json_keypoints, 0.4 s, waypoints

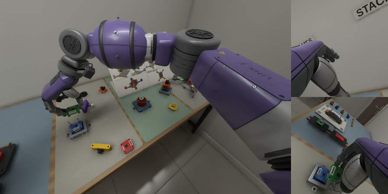R 489 160 115, 4 5 -100, -21 98 4, 36, tips 15 17 125, 24 68 125, 6 68 125, -10 41 59. L 538 322 371, 46 13 -88, -74 -49 -47, 96, tips 15 12 123, 21 -106 124, 4 -106 125, -13 -107 122. Base. Head -18 43. Camera 194 -25 384, 69 -23 -68, -31 -95 0
{"right": {"points": [484.5, 154.5, 234.8, 495.2, 132.7, 114.0, 483.5, 187.8, 116.1], "thumb": [15.2, 16.7, 124.7], "index": [24.1, 67.8, 125.3], "middle": [5.9, 68.3, 125.2], "ring": [-10.1, 41.4, 58.9]}, "left": {"points": [482.5, 305.8, 476.5, 495.3, 293.5, 344.4, 581.0, 350.1, 398.4], "thumb": [15.0, 12.0, 123.1], "index": [21.1, -105.7, 124.2], "middle": [4.0, -106.2, 125.3], "ring": [-12.6, -106.9, 121.5]}, "base": [0.0, 0.0, 0.000], "head": [-0.314, 0.752]}

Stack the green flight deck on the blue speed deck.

{"right": {"points": [474.8, 180.4, 200.3, 480.0, 162.1, 80.0, 469.8, 202.3, 80.6], "thumb": [15.9, 24.3, 123.9], "index": [23.7, 64.4, 124.5], "middle": [5.7, 65.5, 124.3], "ring": [-10.1, 41.4, 58.8]}, "left": {"points": [482.2, 305.4, 476.3, 495.1, 293.0, 344.2, 580.8, 349.5, 398.1]}, "head": [-0.312, 0.750]}
